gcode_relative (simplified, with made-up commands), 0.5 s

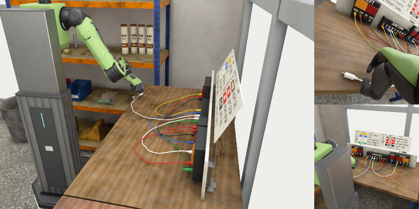R 247 -434 29, 7 -8 -99, -47 -88 4, 7, tips 18 32 106, 18 63 108, 7 44 74, -10 40 66. Base. Camera -1258 -824 697, 89 15 -44, 17 -99 0

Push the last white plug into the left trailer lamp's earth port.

G91 G1 X12.1 Y-4.6 Z-18.7 A1.4 B-0.1 C0.0 S6.9
